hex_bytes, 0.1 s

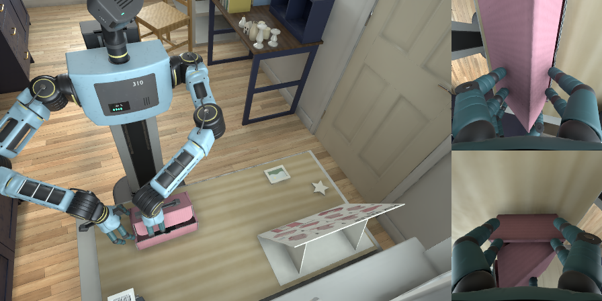R -281 963 420, 33 93 13, -38 0 93, 79, tips 19 -48 131, 19 48 131, -19 48 131, -19 -48 131. L -178 918 433, -9 97 22, 37 23 -90, 61, tips 19 39 131, 19 -38 131, -19 -38 131, -19 39 131. Base. Camera 1051, 6 77 63, 100 -8 0

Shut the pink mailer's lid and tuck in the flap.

8008008008008008004998008008008008008008008008008008008007F980580981B7FA80376A800800800800800800800800800800800800800800800
